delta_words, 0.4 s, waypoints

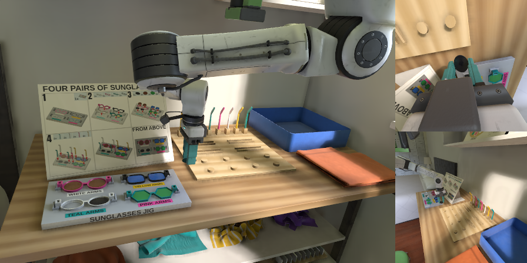R 12 432 837, 0 100 0, 32 0 -95, 33. Base. Camera 508, 3 37 93, 100 -9 0

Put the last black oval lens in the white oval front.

R left 118 near 90 ccw 1 close 5
